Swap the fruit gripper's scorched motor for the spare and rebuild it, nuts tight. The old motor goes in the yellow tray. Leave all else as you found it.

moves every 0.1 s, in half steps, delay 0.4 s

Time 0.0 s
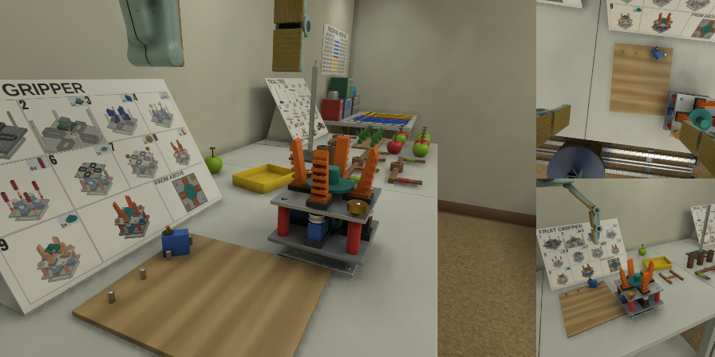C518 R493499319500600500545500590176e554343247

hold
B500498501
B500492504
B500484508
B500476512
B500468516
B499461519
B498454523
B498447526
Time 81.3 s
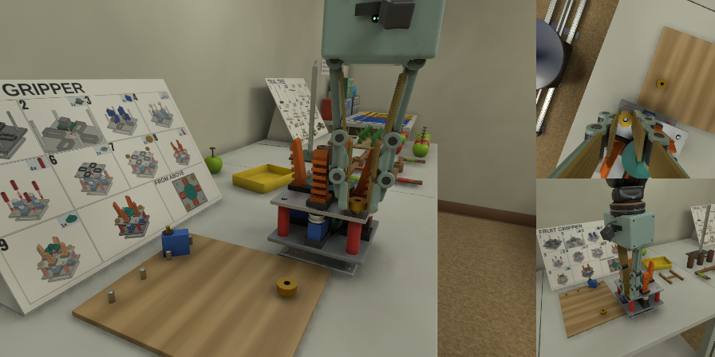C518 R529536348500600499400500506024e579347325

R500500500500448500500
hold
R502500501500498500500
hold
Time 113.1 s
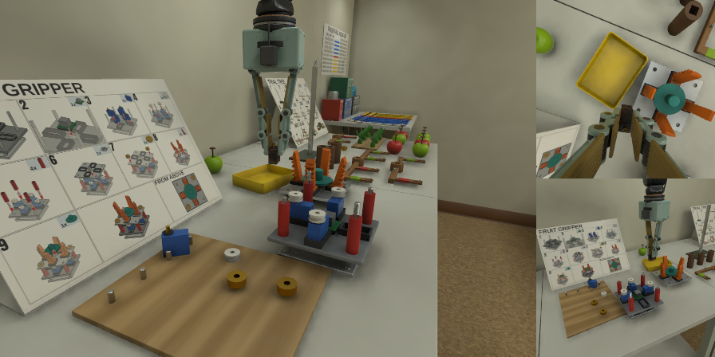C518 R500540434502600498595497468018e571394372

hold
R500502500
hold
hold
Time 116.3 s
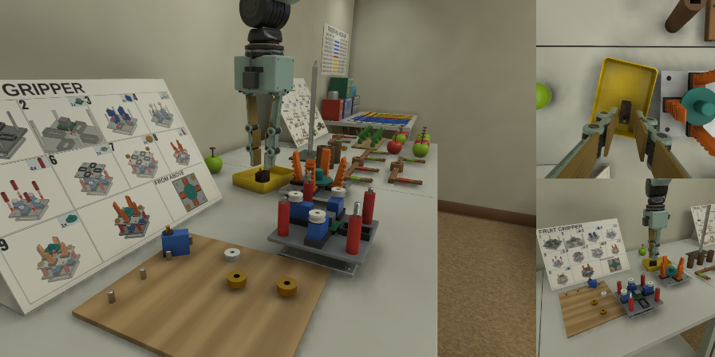C518 R494547441499600500582501443030e569399373

R460496393498522499500
R461500395498522499500
R460500393497524500500
R461500395497524500500
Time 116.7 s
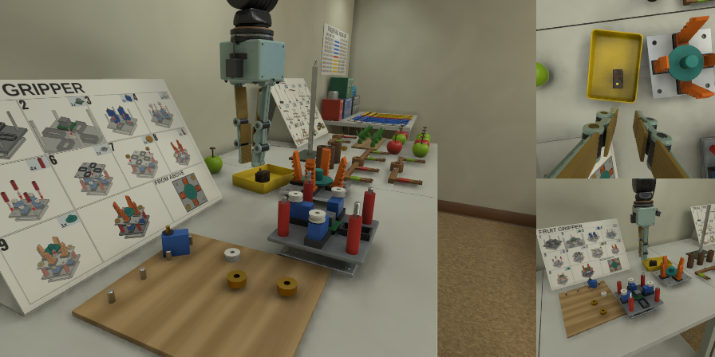C518 R486543422500600501572501431030e564391361

R460502396497522500500
R460504393497522500500
R460504393497522500500
R461504392497522500500
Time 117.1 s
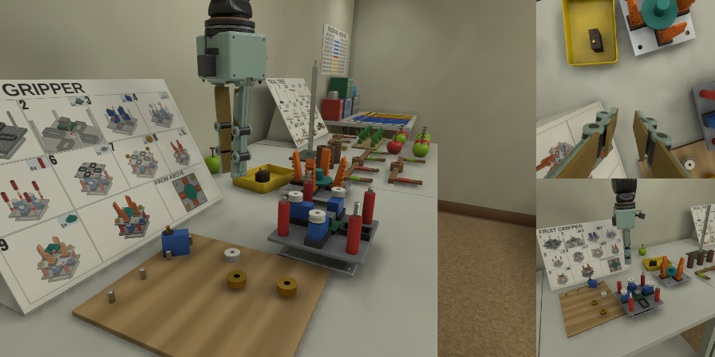C518 R478543400500600501559501420030e558387348

R462508398497522500500
R464508407497522500500
R472510426497520500500
R483512451497516500500
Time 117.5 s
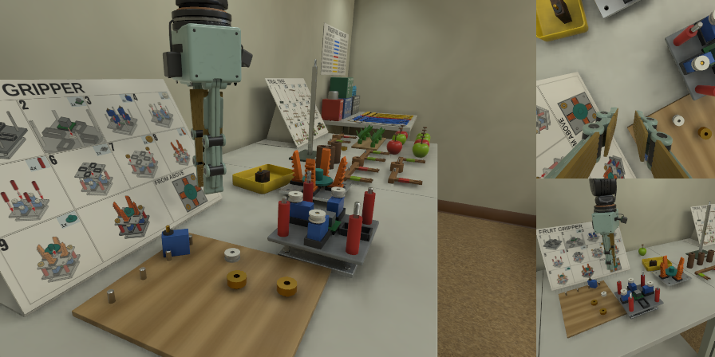C518 R470544378500600501546501411030e553385335

R492510475499510502500
hold
hold
hold
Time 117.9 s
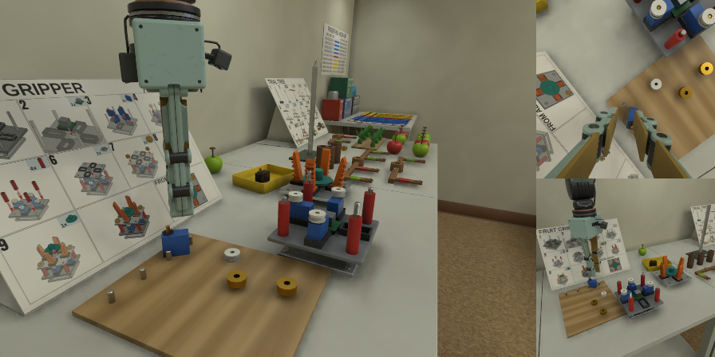C518 R464545360500600501532501405030e548386326

R500500500
R501506498
R503516500
R503530500
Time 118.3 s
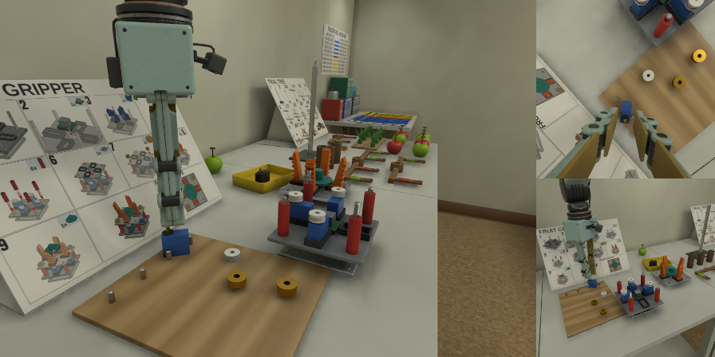C518 R463546358500600501529501404030e548386326

R502540501
R500542500
R500532500
R500516500
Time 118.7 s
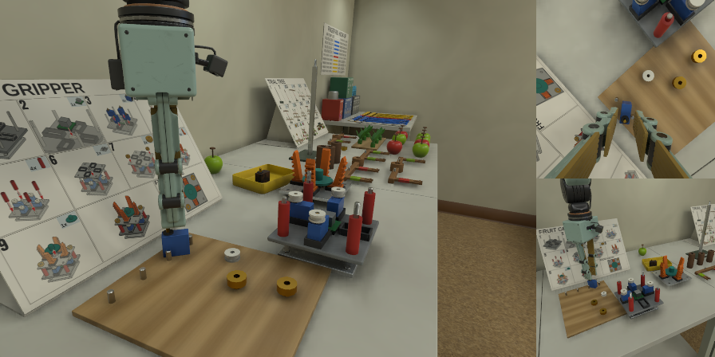C518 R463549358500600500529500404030e547388326

R500506500
hold
hold
R500500500500500500470
